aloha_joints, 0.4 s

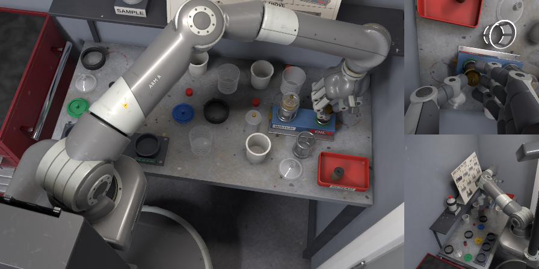R joints 20 74 -65 66 36 94 150, 505 -519 126, -1 6 -100, -21 98 6, 19, tips 0 -19 174, 30 12 175, 0 23 179, -30 12 175. Torso joints 856. Base. Camera -183 -330 1199, 43 12 -90, 24 -97 -1
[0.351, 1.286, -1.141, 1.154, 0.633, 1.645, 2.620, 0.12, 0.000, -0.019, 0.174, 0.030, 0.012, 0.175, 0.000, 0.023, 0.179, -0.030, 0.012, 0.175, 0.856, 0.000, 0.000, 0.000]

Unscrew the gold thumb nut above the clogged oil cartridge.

[0.378, 1.205, -0.979, 1.150, 0.477, 1.521, 1.889, 0.03, 0.000, -0.006, 0.169, 0.030, 0.010, 0.175, 0.000, 0.007, 0.174, -0.030, 0.009, 0.175, 0.857, 0.000, 0.000, 0.001]
